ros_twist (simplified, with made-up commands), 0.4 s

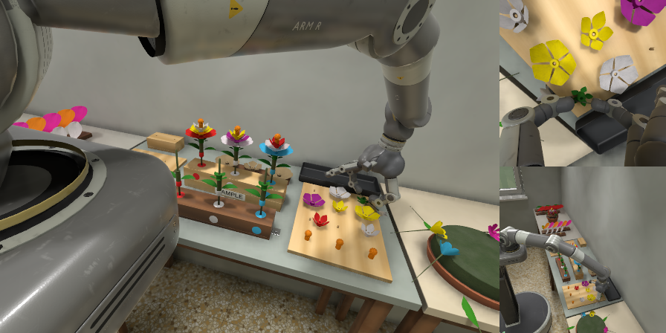R 663 -419 37, 5 7 -100, 64 76 8, 26, tips 0 -26 158, 30 124 157, 0 24 160, -30 124 157. Base. Camera -23 -204 451, 85 19 -49, 27 -96 8

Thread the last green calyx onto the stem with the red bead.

twist: {linear: {x: 0.000, y: -0.001, z: -0.019}, angular: {x: 0.00, y: 0.00, z: 0.00}}
gripper: {position: 0.026}
thumb: {thumb_x: 0.000, thumb_y: 0.000, thumb_z: 0.000}
index: {index_x: 0.000, index_y: 0.000, index_z: 0.000}
middle: {middle_x: 0.000, middle_y: 0.000, middle_z: 0.000}
ring: {ring_x: 0.000, ring_y: 0.000, ring_z: 0.000}
cmd_vel: {linear: {x: 0.000, y: 0.000}, angular: {z: 0.000}}
